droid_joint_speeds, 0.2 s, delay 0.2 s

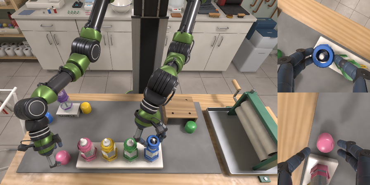R joints 19 46 49 27 -65 135, 757 -404 86, 0 0 -100, -93 -36 0, 59, tips 0 -38 145, 12 38 146, -12 38 146. L joints -22 40 73 13 -75 130, 734 -23 174, 28 20 -94, 42 -91 -7, 41, tips 0 29 144, 12 -29 146, -12 -29 146. Torso joints 671. Base. Camera 988 -83 734, -66 1 -75, 0 100 2

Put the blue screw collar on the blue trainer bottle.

[0.00, -0.01, 0.02, 0.00, -0.01, 0.01, 0.53, 0.000, 0.000, 0.000, 0.000, 0.000, 0.000, 0.000, 0.000, 0.000, 0.00, 0.00, 0.00, 0.00, 0.00, 0.00, 0.79, 0.000, 0.000, 0.000, 0.000, 0.000, 0.000, 0.000, 0.000, 0.000, 0.000, 0.000, 0.000, 0.00]
